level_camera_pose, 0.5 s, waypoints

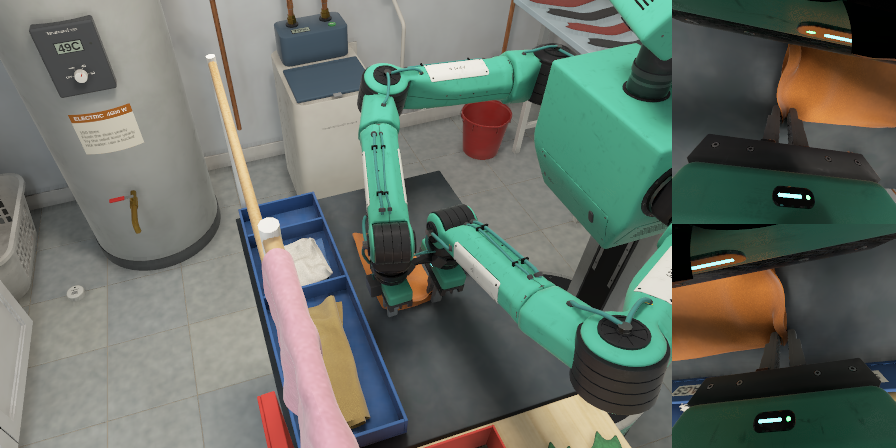R 69 910 649, 2 100 6, 29 5 -95, 13. L 163 910 681, -7 100 5, -28 -6 96, 12. Base. Camera 923, -3 71 70, 100 5 0
R517728412502600506529505405013 L541727420493600505472494596012 B500500500

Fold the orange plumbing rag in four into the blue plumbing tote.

R517728413502600506529505405004 L541728421494600504472494596003
